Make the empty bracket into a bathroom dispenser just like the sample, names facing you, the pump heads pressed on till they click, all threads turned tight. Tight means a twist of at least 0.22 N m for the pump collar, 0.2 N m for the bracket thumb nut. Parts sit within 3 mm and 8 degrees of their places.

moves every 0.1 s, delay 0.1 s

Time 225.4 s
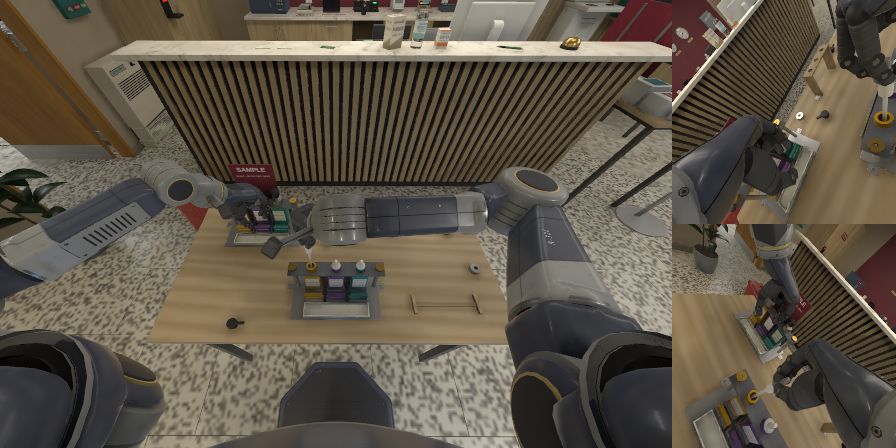C552 R486617324496600503450496587002t515538624i523552625m505557625r490543556l478542551e580572313 L449621348500600500442500418030t516476624i523431626m506430625r490459566l478461560e381570269 E500552

R501527499500500500500e501513497
R500527498e500514497
R501527499e502513497
R501527499
R501526499t499507498i500499500
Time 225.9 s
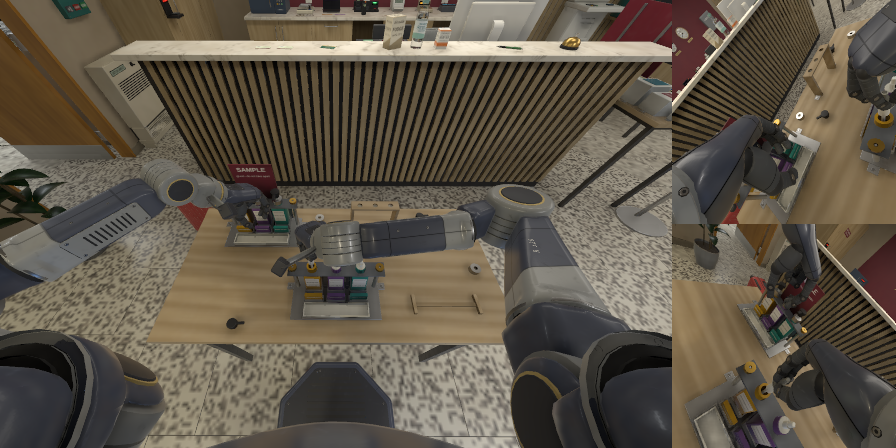C552 R486632324496600502450496587002t515538624i523552625m505557625r490543556l478542551e580579311 L449621348500600500442500418030t516476624i523431626m506430625r490459566l478461560e381570269 E500552

R501524499
R501520499
R501511499
hold
hold
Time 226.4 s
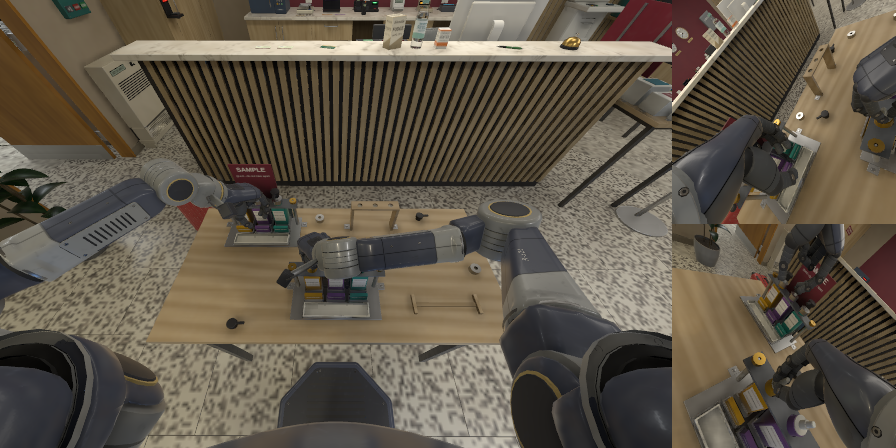C552 R486641324496600502450496587002t515538624i524552626m505557625r490543556l478542551e580585309 L449621348500600500442500418030t516476624i523431626m506430625r490459566l478461560e381570269 E500552

hold
Rt499503499i500500499m500497499
R501498499t500500499i500499500m500499500
Rt500498500i500502500m500502500
R501496499t500497500i500503500m500503500
R501487499499500499500t500496500i500506500m500504499e498489504
R501478499499500498500t500492500i500512500m500508500r500499502l500499501e497484506
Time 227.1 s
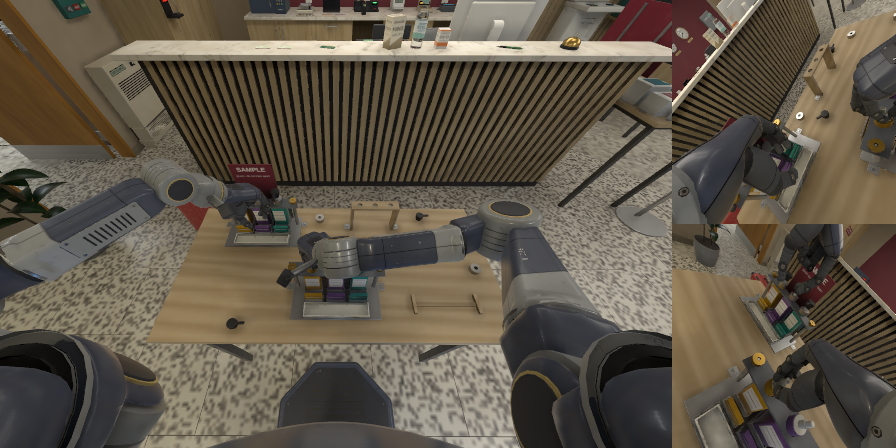C552 R486640324496600502451496587007t515535624i524553625m505560625r490543556l478542551e580582310 L449621348500600500442500418030t516476624i523431626m506430625r490459566l478461560e381570269 E500552

R500477499499500498500t500494500i500511500m500506500r500497503l500499503e496484506
R500481498498500498500m501503500r500498506l500499503
R500488499499500498500m501500500r500499504l501498506
R501494499r500500503l500500503
Rr500500502l500500503
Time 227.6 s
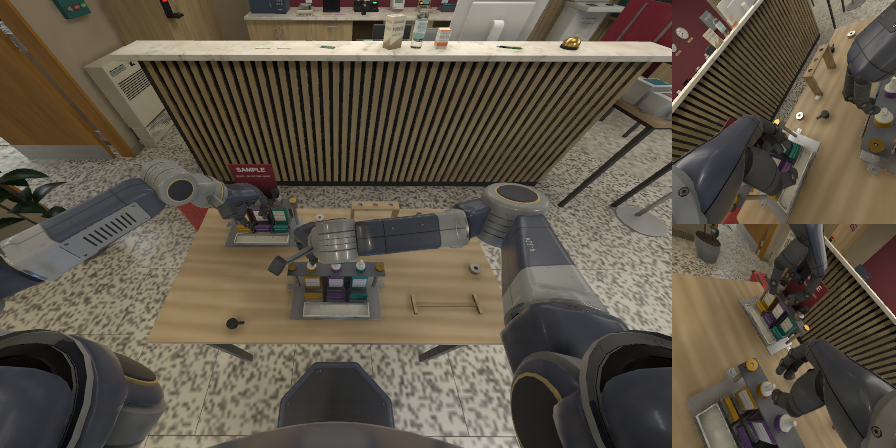C552 R486630324500600500450500587022t515528624i524565625m506566625r490540561l478539556e578577312 L449621348500600500442500418030t516476624i523431626m506430625r490459566l478461560e381570269 E500552

R501499499r500500502l500500502
Rr500500502
Rr500500502
R502499500t500495500i500505500m500505500r500500502l501500501 L502500500500499500500t499505501i500495500m500495501
R512499504500503500500t500487500i500514500m500513500r500500502 L508501508500496500500t499512501i500488500m500488501
R524500509500507500500t500485500i500515500m500515500 L516503518500493500500m500489500
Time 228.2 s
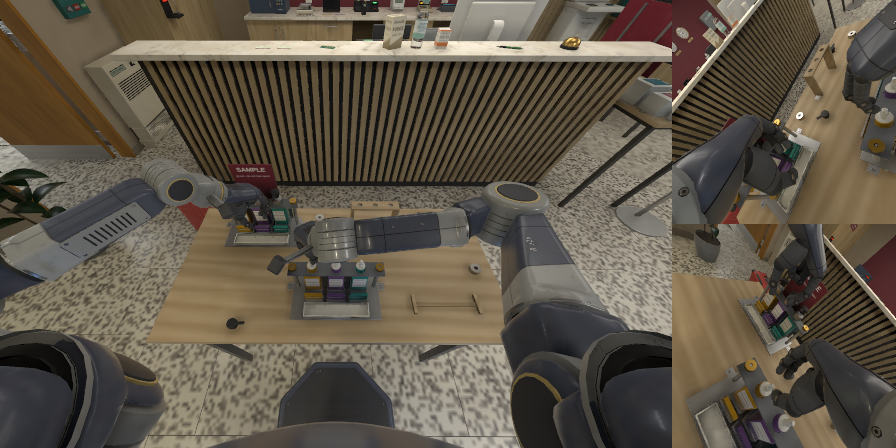C552 R487630324500600500451500587027t515526624i524568625m506568625r490540565l479539559e580577312 L450622348500600500443500418035t515478624i523429626m506428625r490459566l478461560e382570271 E500552

R538501516500511500500e531500488 L526507529500489500500t500507500
R548501521500514500500e537497484 L533511537500486500500
R553502522500515500500e538498480 L536514541501485500500
R554503522500516500500e538500477 L535517542501484500500
R554503522500516500500e534499476 L533522540501484500500
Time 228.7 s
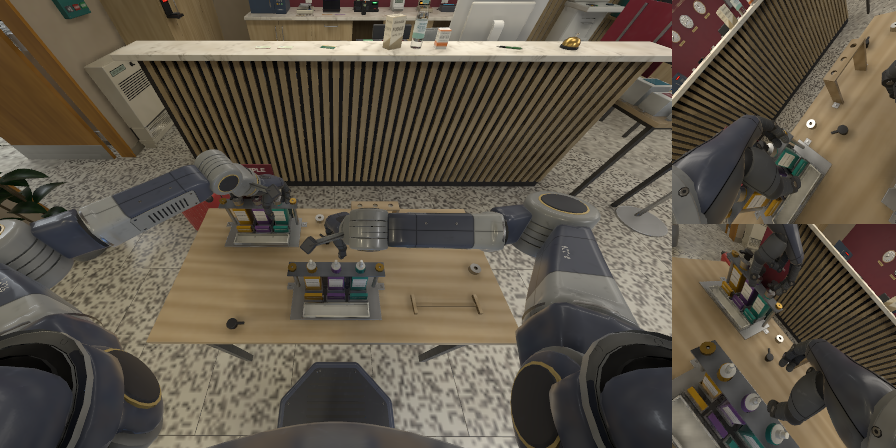C552 R510631335500600500473500596054t515513624i524581625m506581625r490540566l479539559e599577302 L465628367500600499464500407053t515487625i523419626m506419625r490459566l478461560e397572294 E500552

R554503522500516500500e529497476 L532527538501485500500
R554504523500516499500 L530531537501486500500
R553505523500516499500 L528536534501487501500
R553507523500516500500e519501479 L524543529501489501500e550519519
R553507523500516500500e516499481 L520547524501491500500e547520513
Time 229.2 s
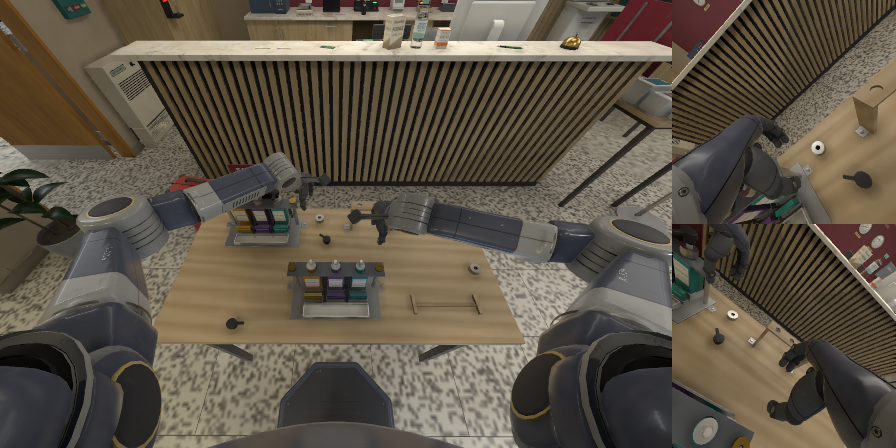C552 R540633348500600500504500600054t515512624i524581625m506581625r490540566l479539559e613576288 L482645388500600499490499401053t515487625i523419626m506419625r490459566l478461560e423581310 E500552

R553507523500516499500e512501484 L514548517502493500500e542522507
R552508523501516499500e509503486 L508546510502495500500e536521502
R551510522501516500500e506504489 L503536505
R551512522500515500500e504504492 L500523501
R551514522500515499500e501506496 L498512500
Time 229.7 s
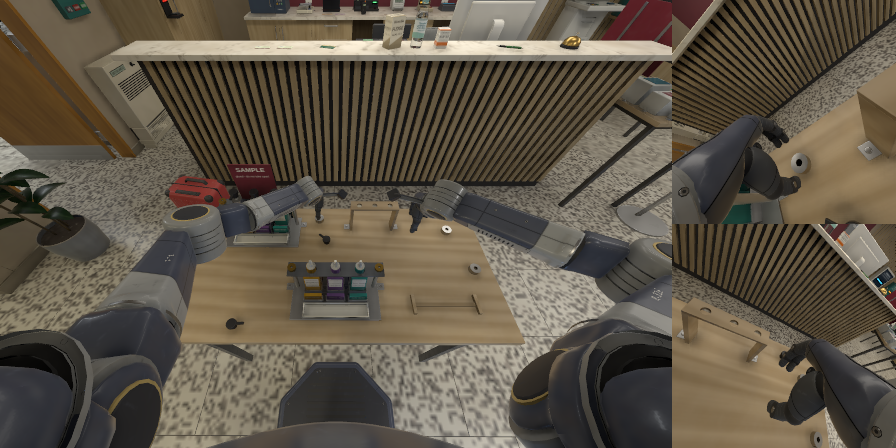C552 R569639361499600500534501594054t515512624i524581625m506581625r490540566l479539559e618578280 L487668395500600500499500400053t515487625i523419626m506419625r490459566l478461560e439590311 E500552

R550516522501515499500e498507500 L499505499
R549518522501515500500e496508503 L499501499
R549521521500515500500e493510506
R546526520500514499500e489512510
R541532518501513499500e486514513
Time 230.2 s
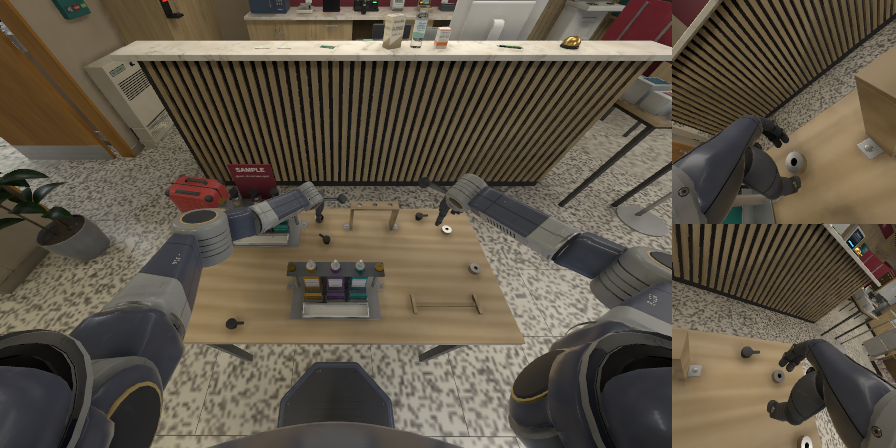C552 R598650373499600499559501581054t515512624i524581625m506581625r490540566l479539559e615582282 L487671395500600500499500400053t515487625i523419626m506419625r490459566l478461560e440591311 E500552

R533537515501511499500e483517513
R525539511501508499500e480519514
R513531506501504499500e483515511
R504521502501502500500e488510508
R499511500
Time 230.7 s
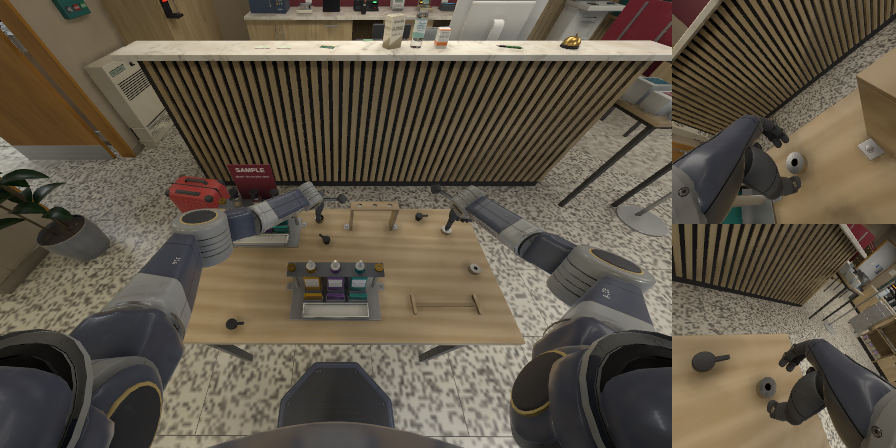C552 R612669379500600500571501571054t515512624i524581625m506581625r490540566l479539559e607590287 L487671395500600501499501400053t515487625i523419626m506419625r490459566l478461560e439591311 E500552

R498504499
R499500499
hold
hold
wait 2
R497498498 L498499498
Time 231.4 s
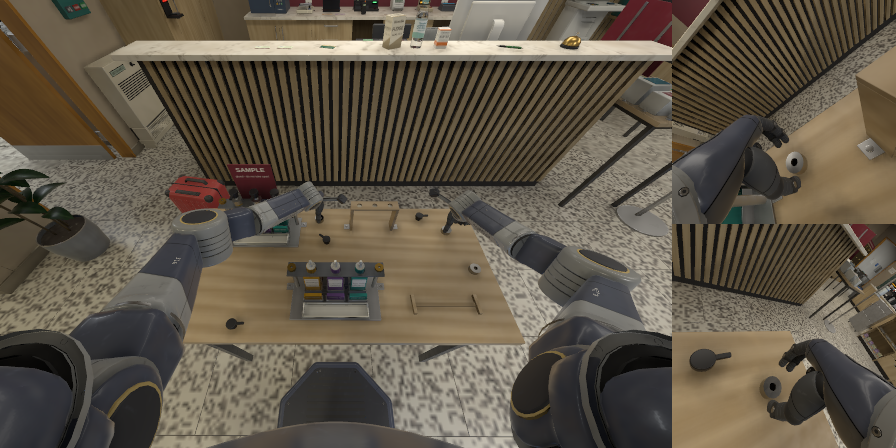C552 R612671380499600500571500570054t515512624i524581625m506581625r490540566l479539559e607591287 L487671395500600500499500400053t515487625i523419626m506419625r490459566l478461560e439591311 E500552

hold
hold
hold
L499507498t500494500i500504500m500504500
L498515498t500493500i500505500m500505500
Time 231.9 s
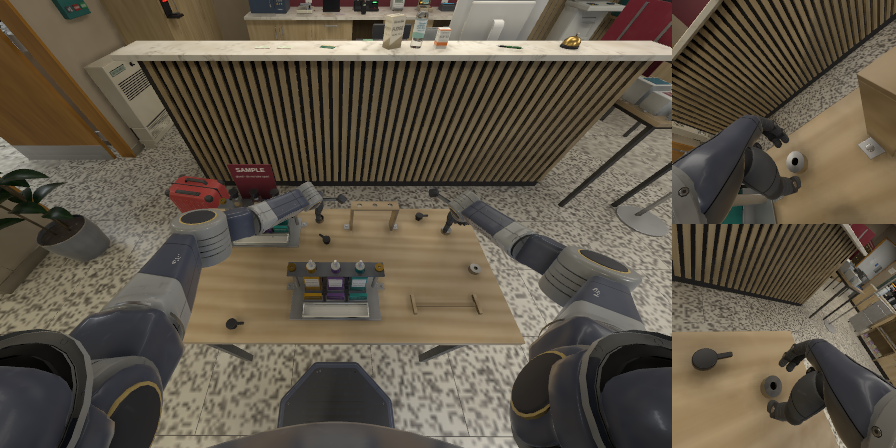C552 R612671380499600500571500570054t515512624i524581625m506581625r490540566l479539559e607591287 L487671395500600501499501400053t515487625i523419626m506419625r490459566l478461560e440592311 E500552

L498516498t500493500m500505500
L499512498t500495500i500505500m500505500
L499507499t500496500i500505500m500505500
L499503499t500495500i500505500m500505500
Lt500495500i500505500m500505500
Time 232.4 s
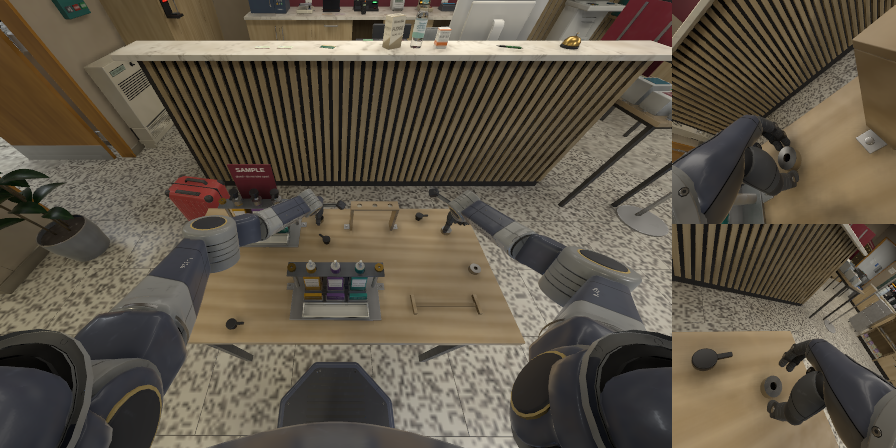C552 R612671380499600500571500570054t515512624i524581625m506581625r490540566l479539559e607591287 L486678395500600500499500400036t515478625i523427626m506427625r490459566l478461560e443595310 E500552

Lt500495500i500505500m500505500
L499499498t500500499i500501500m500505500
Lm500505500
Lt501491498i500504499m500502499r500500499l501500499
Lt501484497i500507498m500503498r500500497l501500497
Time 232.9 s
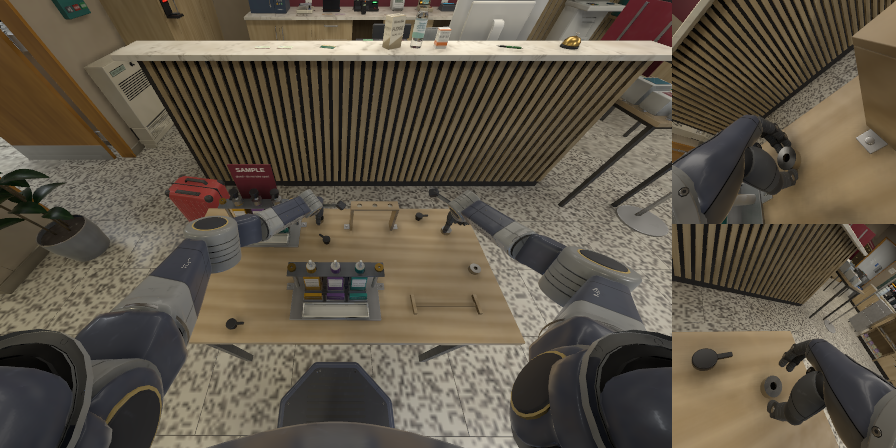C552 R612671380499600500571500570054t515512624i524581625m506581625r490540566l479539559e607591287 L486678395500600501499501400031t515478624i523430626m506433626r490459566l478461560e443595310 E500552

Lt501486498i500506499m500502499
Lt501487497i499507498m500504498r500500497l501500497
Lt501487497i499508498m500506498r500500497l501499497
hold
L499497498r500500497l500500498
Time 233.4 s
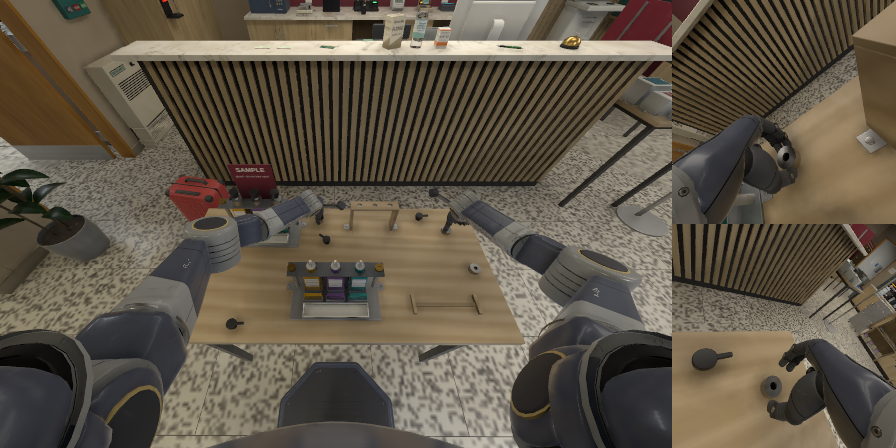C552 R612671380499600500571500570054t515512624i524581625m506581625r490540566l479539559e607591287 L486678395500600500499500400029t515474624i524430625m507432625r490459562l479461555e443595310 E500552

L499487497t502486496m499506498r500500497l500500498
L499474496500501500500i498508498l500500498
L499460490500504500500t502485496i498509498r500499497l500499498e473483503
L499451483500506500500t502484496m500507498e465478502
L498449475499510500500t502483496i499510498l500499499e461478497
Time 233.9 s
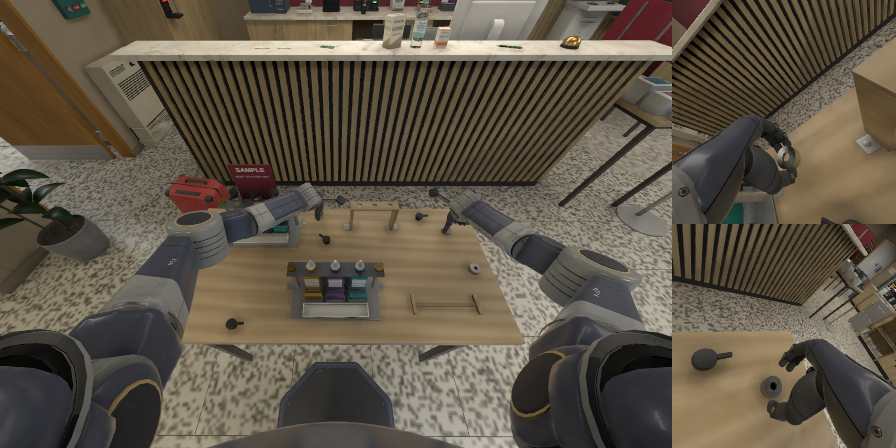C552 R612671379499600500571500570054t515512624i524581625m506581625r490540566l479539559e607591287 L487665392500600501495501400028t515474624i524430625m506432625r490459558l479460552e431588310 E500552

L498450467499513500500t502482496r500499499l500499499e461479493
L499454461499516500500e461480489
L499459456499519500500m500508497r500499499l500499499e464482487
L499464452499520500500e465482484
L499468449499521500500e466483481
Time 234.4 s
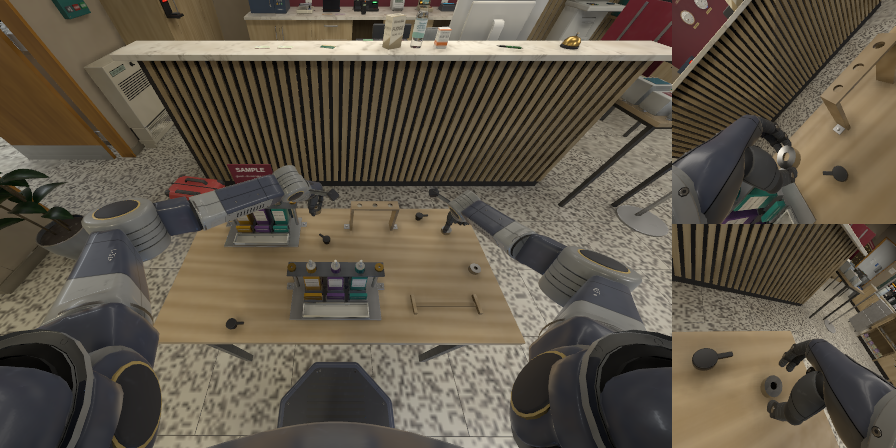C552 R612671380499600500571500570054t515512624i524581625m506581625r490540566l479539559e607591287 L486640372499600501467501405028t515474625i524430625m506432625r490458557l478459551e409577304 E500552

L499473446499523500500e470485480
L499477445499524500500e472486479
L499482443499524499500e475487478
L499488442499525499500
L500497444499524500500
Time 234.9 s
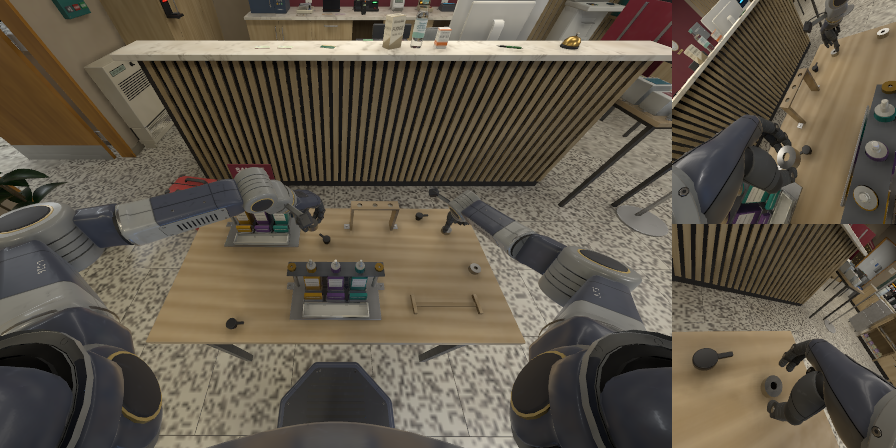C552 R612671380499600500571500570054t515512624i524581625m506581625r490540566l479539559e607591287 L485627343500600501431501428028t515474625i524430625m506432625r490458556l478458551e393570291 E500552

L500506449499521500500e487502482
L500512466499515500500e493504489
L500514483499508500500e496507494
L500510493e499505498
L500505497
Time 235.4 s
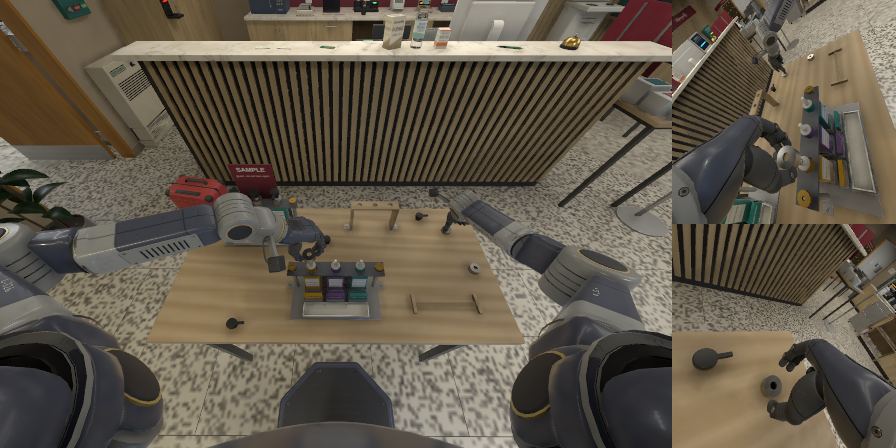C552 R612671380499600500571500570054t515512624i524581625m506581625r490540566l479539559e607591288 L485632324500600500413500450028t515474625i524430625m506432625r490458556l478458551e389572286 E500552

hold
hold
hold
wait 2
L500500500i498511497m500507498r499499499
hold
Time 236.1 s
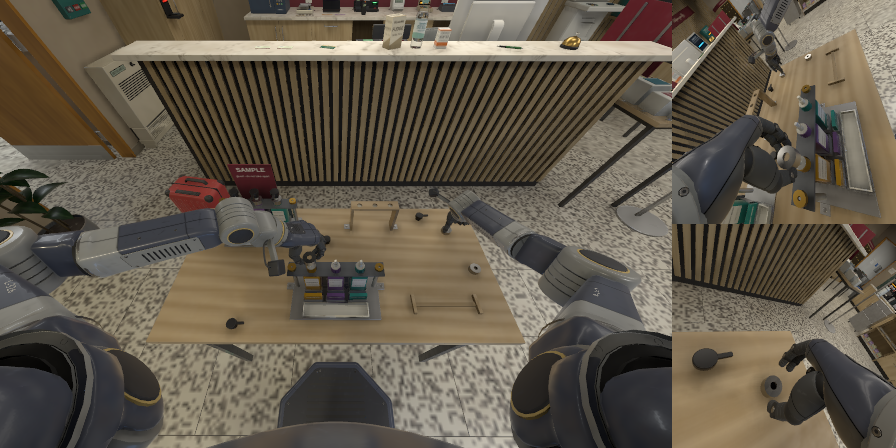C552 R612671380499600500571500570054t515512624i524581625m506581625r490540566l479539559e607591287 L485633324500600500413500450028t515474625i524430625m506432625r490458556l478458551e389572286 E500552

hold
hold
L499505500499500499500
L499511500
L500513500
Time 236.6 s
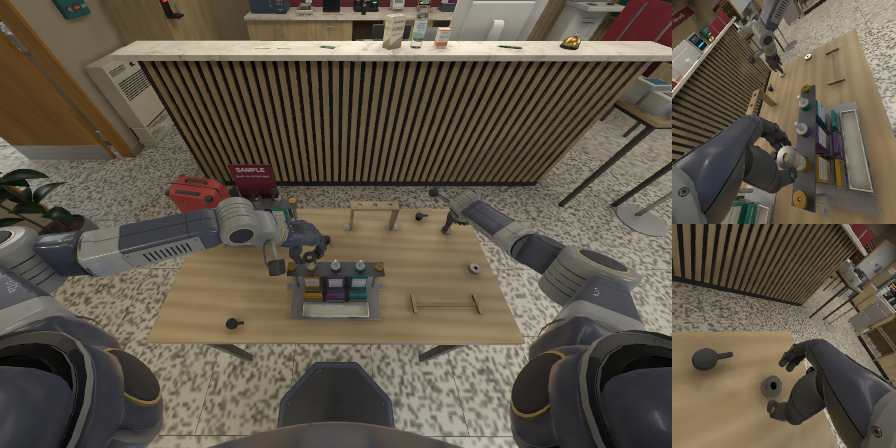C552 R612671380499600500571500570054t515512624i524581625m506581625r490540566l479539559e607591287 L485635324500600499413500450028t515474625i524430625m507432625r489457556l478458551e389574285 E500552

L500512499
L500512499
L500511499500499500500
L499507499500492500500
L498502500500484500500
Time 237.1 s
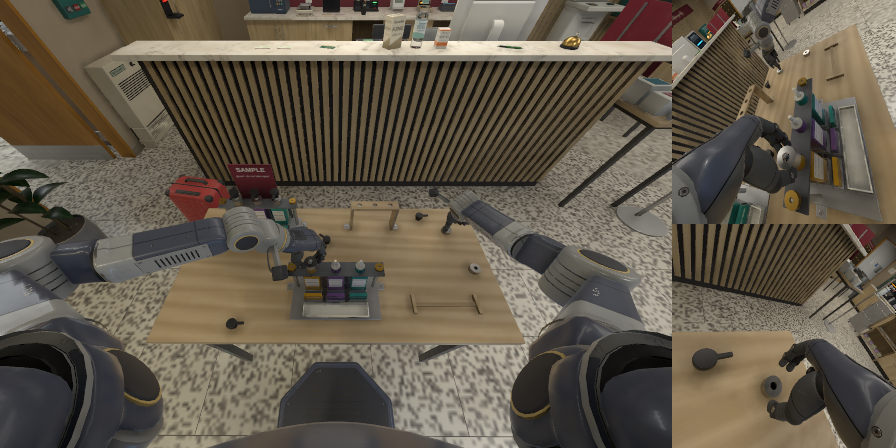C552 R612671380499600500571500570054t515512624i524581625m506581625r490540566l479539559e607591287 L485641325500600499414500448028t515474625i524430625m507432625r489457556l478458551e390579284 E500552

L499500498500480500500
L499500497500479500500
L500499497500480500500
L501499497501480500500e510521499
L502500498501480500500
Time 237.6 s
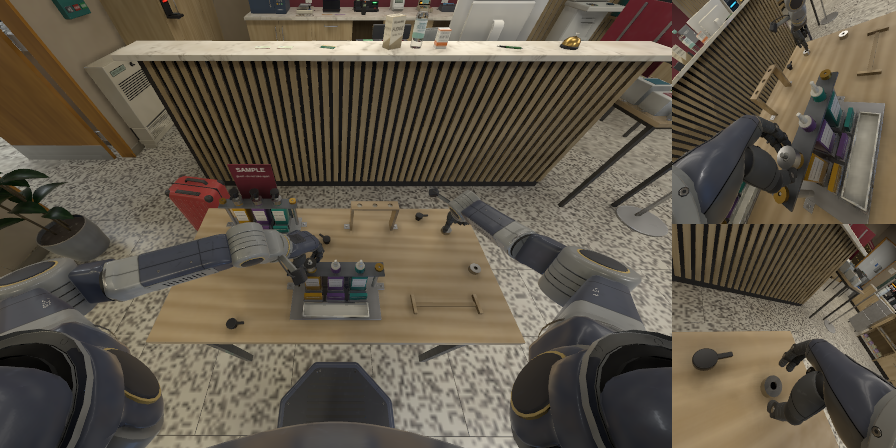C552 R612671380499600500571500570054t515512624i524581625m506581625r490540566l479539559e607591288 L485642324501600499439500420028t515474625i524430625m507432625r489457556l478458551e393591281 E500552

L502500499500480500500
L501500500500480500500
L500500501500480500500e517516508
L498500500500480500500
L497500499500480500500
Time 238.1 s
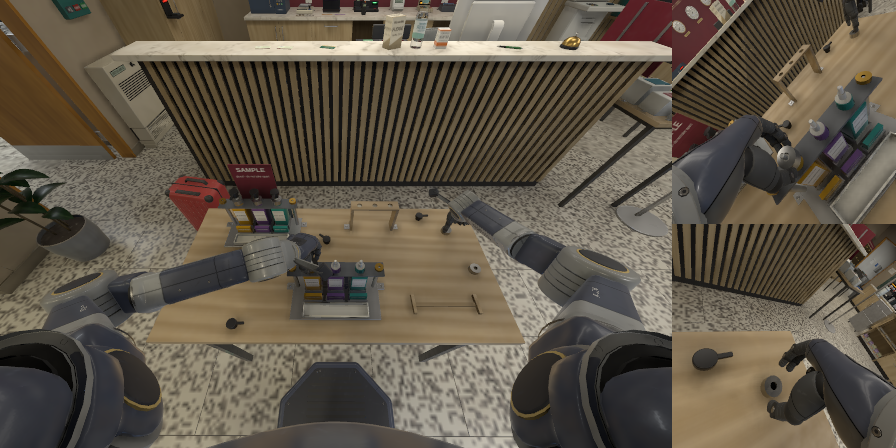C552 R612671380499600500571500570054t515512624i524581625m506581625r490540566l479539559e607591288 L485642325502600500474500403028t515474625i524430625m507432625r489457556l478458551e401601283 E500552

L498499497500480501500
L499500496500480501500
L501501498500480500500e522512509
L502501499500480500500
L501501499500480501500
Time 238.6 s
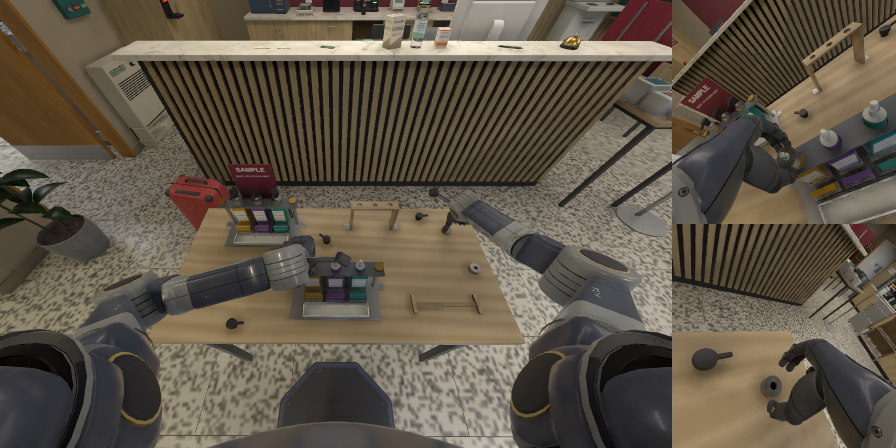C552 R612671380499600500571500570054t515512624i524581625m506581625r490540566l479539559e607591288 L485642324502600500513500401028t515474625i524430625m507432625r489457556l478458551e413609287 E500552

L500501499500482501500
L500500499500489500500
hold
hold
L499500500500525501500t503479494i498512497m500509497e474484497
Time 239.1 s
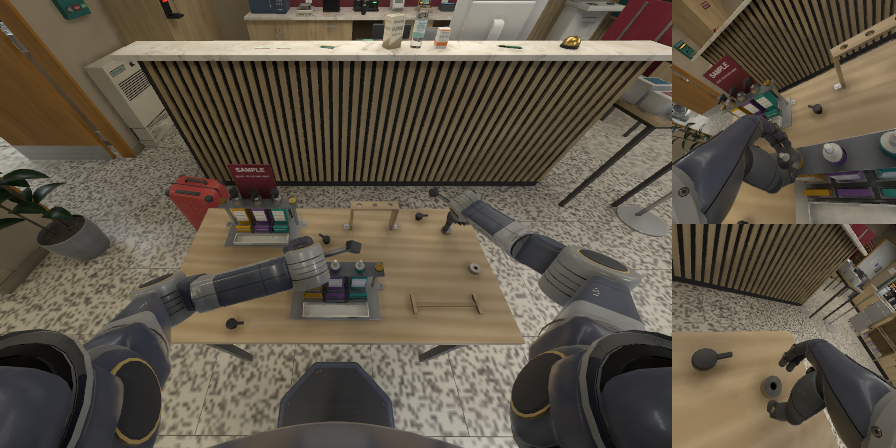C552 R612671380499600500571500570054t515512624i524581625m506581625r490540566l479539559e607591287 L485642324502600500534500406028t515474625i524430625m507432625r489457556l478458551e419612288 E500552

L500501501500549502500t503475491i498514496m499511496
L500500500500556501500t504474491e444459486
L500500499500556500500i498515496
L500500498500553499500t502474491
L500500498499548499500
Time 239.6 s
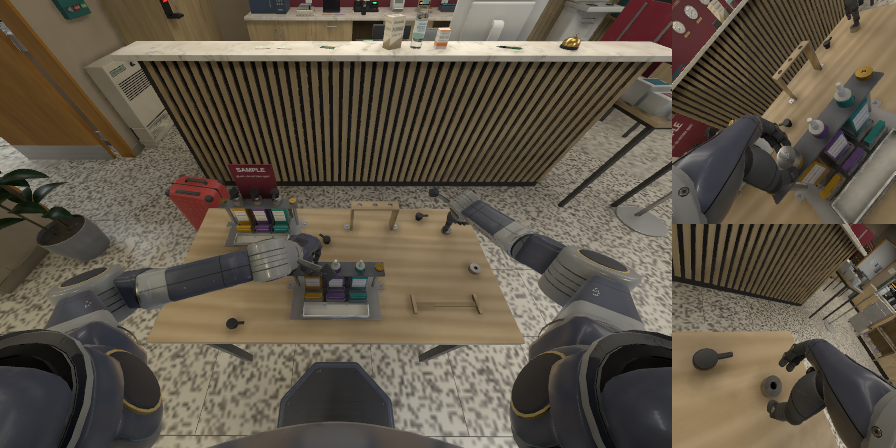C552 R612671380500600500571500570054t515512624i524581625m506581625r490540566l479539559e607591288 L486643324499600500449499414027t517474624i523430625m505433625r489457556l478458551e394591283 E500552

L500500499499542499500e487444513
L500499499500536499500
R500499499 L500499499500533499500
L500500499500532499500
L500499499500535499500t500475492e508518505
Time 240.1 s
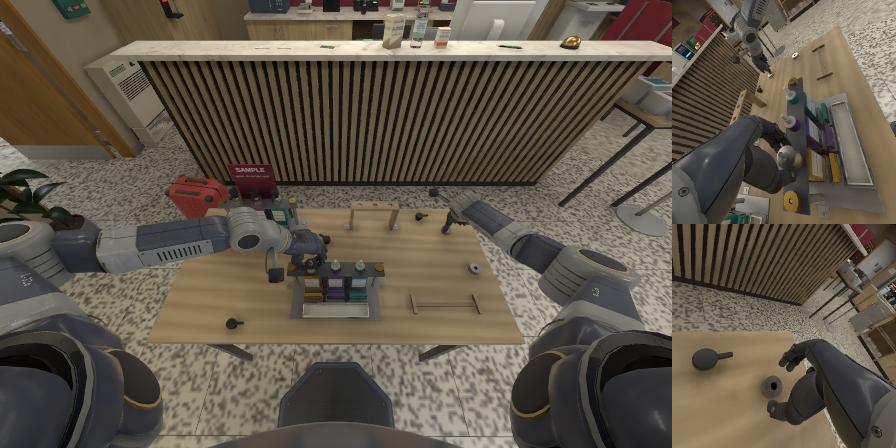C552 R612671380499600500571500570054t515512624i524581625m506581625r490540566l479539559e607591287 L485643324499600500404499471027t516474624i523430625m505433625r489457556l478458551e392571289 E500552

L501499499500539500500
L501500499500542500500
L500500499500548500500
L500500499500554500500e537503533
L500500498500557500500
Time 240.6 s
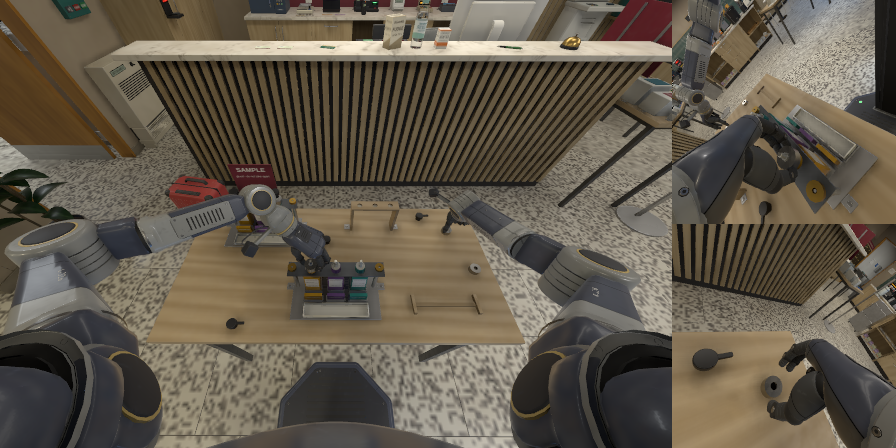C552 R612671380500600500571500570054t515512624i524581625m506581625r490540566l479539559e607591287 L486643324500600500413500549027t516474624i523430625m505433625r489457556l478458551e405580300 E500552

L500499498500557500500e548490535
L500499498500557501500
L500499499501554501500e547489524
L499499499500533500500
L499499499500511500500
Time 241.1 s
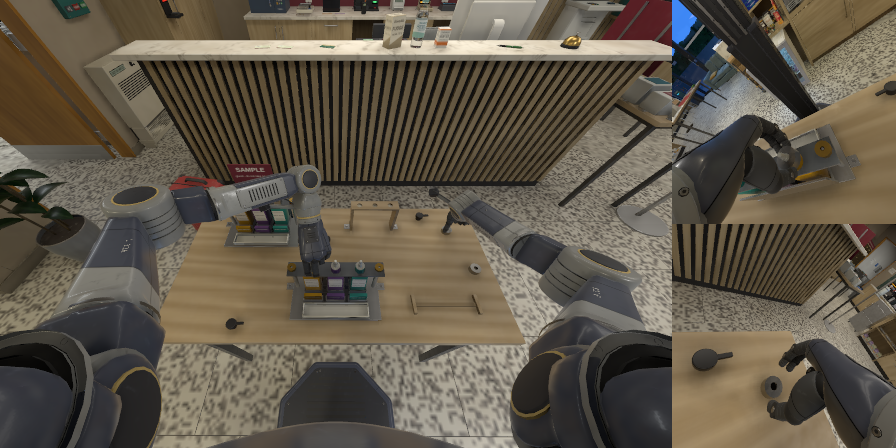C552 R612671380499600500571500570054t515512624i524581625m506581625r490540566l479539559e607591287 L486643324500600500496500600027t515474624i523431625m505433625r489457556l478458551e426575313 E500552

L498500499501502501500t500474491m501510496
hold
Lt500480494i499511497m500508497
L499499499500499500500t500493498i500504499m499503499
L499499499500494500500t501501500i500499500m499500500
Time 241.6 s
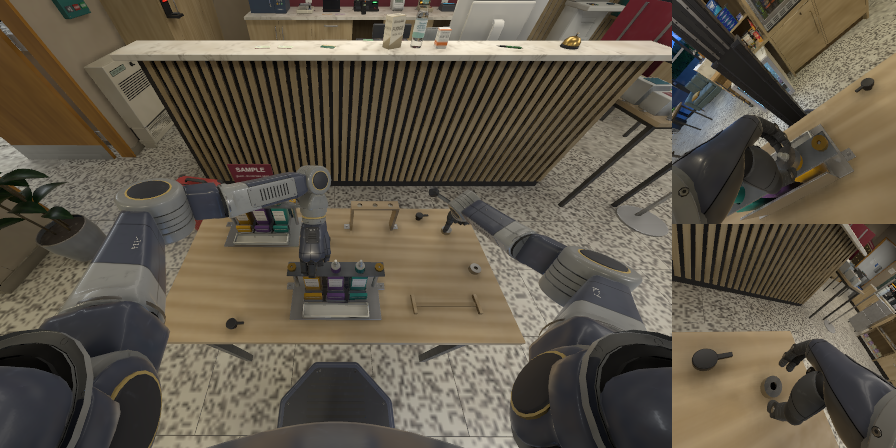C552 R612671380499600500571500570054t515512624i524581625m506581625r490540566l479539559e607591287 L486643324500600500500500600028t514474624i523430625m506432625r489457556l478458551e427575313 E500552

L499500499501474500500t501502500i499498500m500498500e481504492
L499500499501453500500t501503500i499497500m500497500
L498499499500443499500i500497500m500497500e453510473
L498499499500442499500t501502500
L498500499500442499500t500502500i500501500r500501502l500501501e454505464
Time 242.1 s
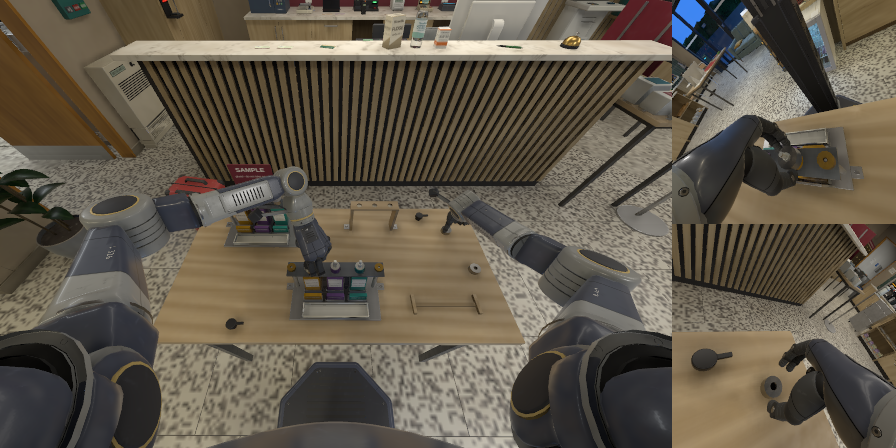C552 R612671380499600500571500570054t515512624i524581625m506581625r490540566l479539559e607591287 L486643324499600500435499576035t515478624i523427625m505429625r489457556l478458551e408579302 E500552

L500499498501442499500t500501500r500502504l500501504
L500498499501450499500i500501500m501499500r500501503l500501503e469494471
L500499499500458499500r500501506l501501505
L499500499500462500500
L499500499500464500500r500500504l500500503e490489491
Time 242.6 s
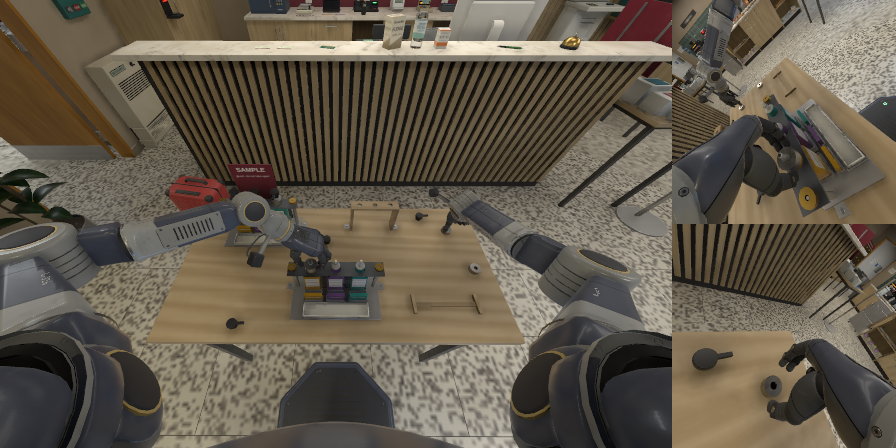C552 R612671380499600500571500570054t515512624i524581625m506581625r490540566l479539559e607591288 L486643325499600500400499491037t515479624i523428625m506428625r490459561l478460555e392574289 E500552

L500500497500466499500r500500502l500500502e494517485
L501499497500466499500r500500502e498539481
L500499499501462500500l501500501
L499499500501457501500l501500501
L500499501501453500500r500501501
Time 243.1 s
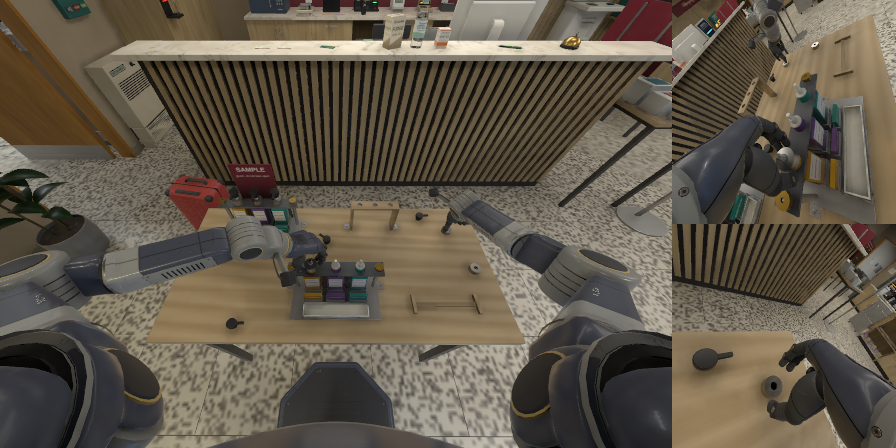C552 R612671380500600500571500570054t515512624i524581625m506581625r490540566l479539559e607591288 L486643324500600500429500430037t515479624i523428625m506427625r490459565l478460558e393592281 E500552

L500500501500448500500l500501501
L500500500500444501500
L500500499500442501500e561536521
L499501498500445501500t500499500e558522523
L499501497500466502500
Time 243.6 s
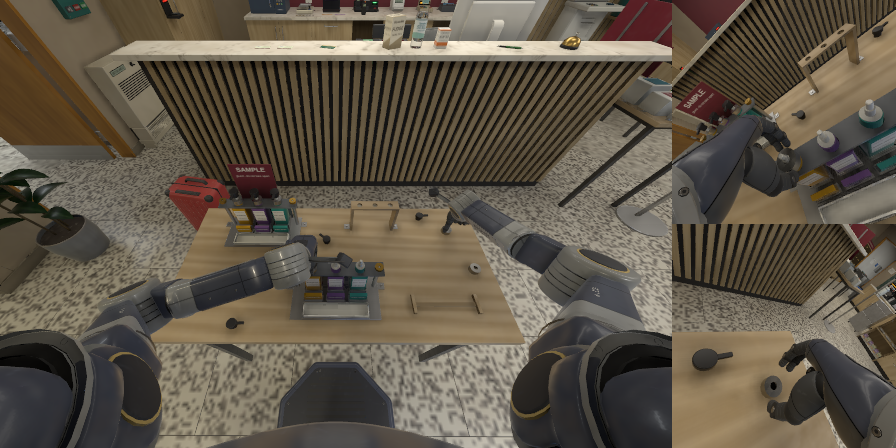C552 R612671380499600500571500570054t515512624i524581625m506581625r490540566l479539559e607591288 L486643325502600500523500403037t515479624i523428625m506427625r490460566l478461559e419614287 E500552

L499501497499488502500
hold
hold
hold
hold
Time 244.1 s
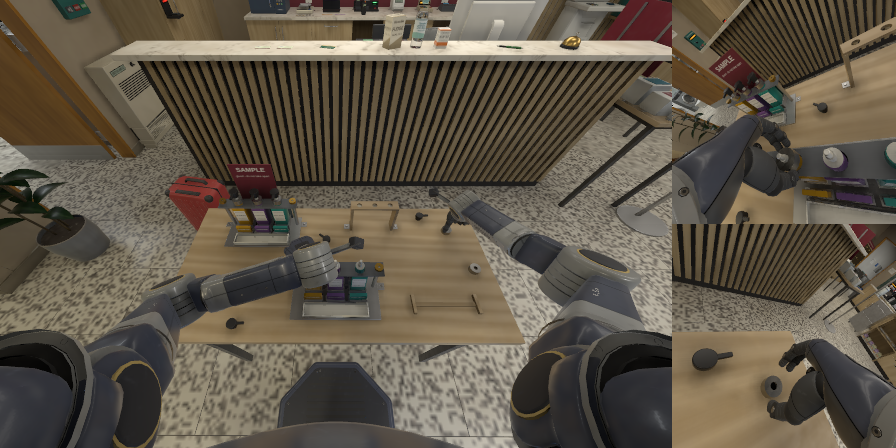C552 R612671380499600500571500570054t515512624i524581625m506581625r490540566l479539559e607591288 L486643324500600500542500409036t515479624i523428625m506427625r490460566l478461559e423615288 E500552

L500499499500501500500t500495500i500505500m500505500
L499499499500502500500
L499500499500502500500t500495500i500505500
L499500499500506500500t499500500m500499500
L499500500500526500500t500490498i500504499m500504499r500500499l501500499e470487494
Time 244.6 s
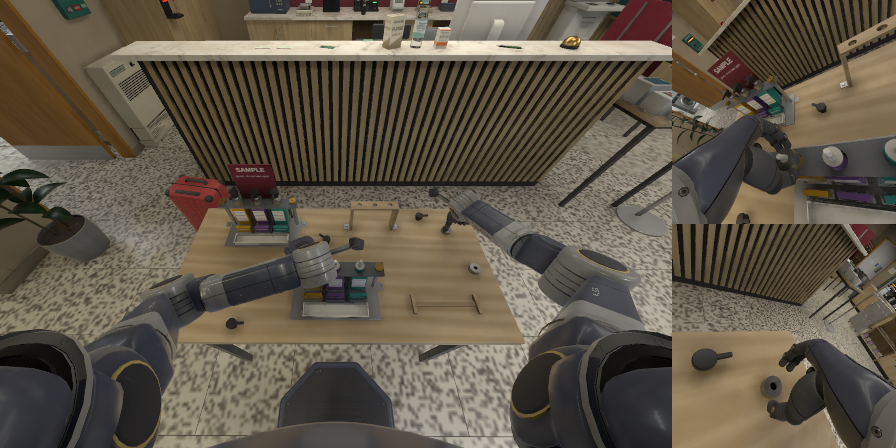C552 R612671380499600500571500570054t515512624i524581625m506581625r490540566l479539559e607591288 L486643324500600500539500408030t515476625i523431626m506430625r490460566l478461559e422614288 E500552

L499500500500547500500t501480495i499508498m500509497r500500497l501500497
L498500499500556500500t502473491i499512496m499513495e440463483
L498500498500558499500r500500497
L498500498500554499500t501474491i499512496m499513495r500500497l501499498e456449492
L498500499500549499500t500475492i498512497l501499498
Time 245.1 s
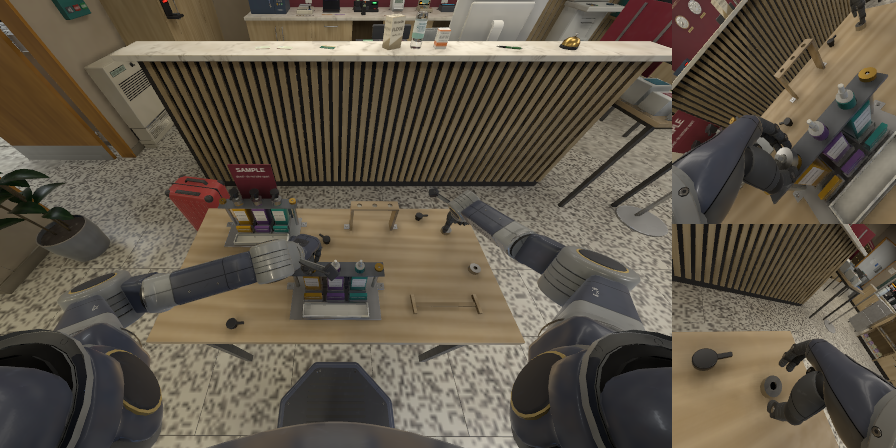C552 R612671380499600500571500570054t515512624i524581625m506581625r490540566l479539559e607591288 L486643324499600500451499413026t517473624i524433625m505431625r490460563l479461556e395594283 E500552

L498500500500544499500m500514495r500500497l501499498
L499500501500538499500r500499497l500500498
L499500501500534499500
L499500501500533500500t499475492r500499497l500500498
L499500501500535500500e508512507
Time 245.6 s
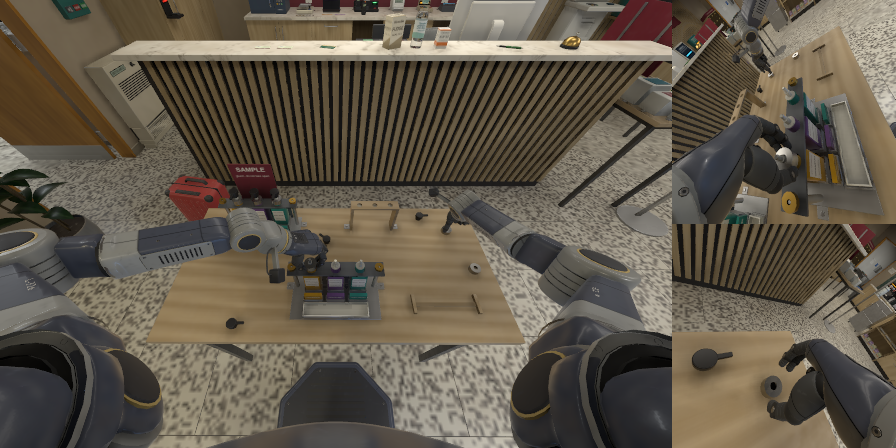C552 R612671380499600500571500570054t515512624i524581625m506581625r490540566l479539559e607591288 L486643324499600500405499470026t517473624i524433625m505431625r490460559l479460553e392573289 E500552

L500499501500538499500e513529506
L500500501500540499500t498475492m501513496r500499499l500499499
L500500501500547500500
L501500500500555500500e538500536
L502500500500558500500r500499499l500499499
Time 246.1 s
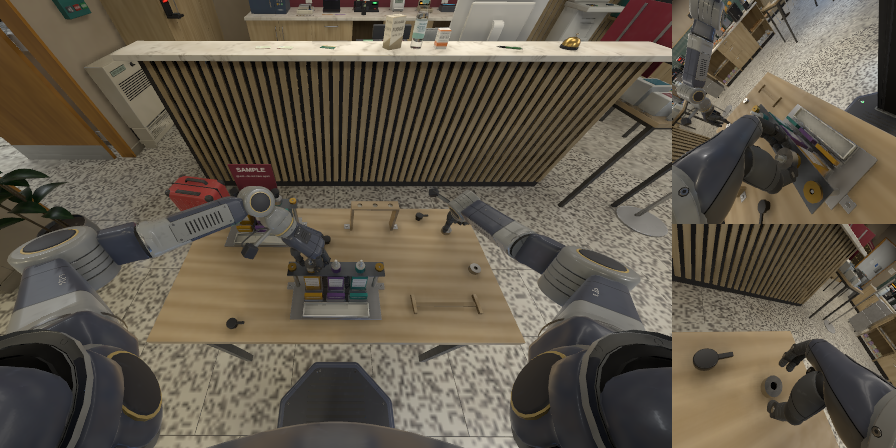C552 R612671380500600500571500570054t515512624i524581625m506581625r490540566l479539559e607591288 L485643324499600500412499547027t517474624i524434625m506431625r490459557l478459551e404582299 E500552

L502500500500559500500e550490537
L502500499500559500500e553482535
L502500499500554501500
L502499499500534501500
hold
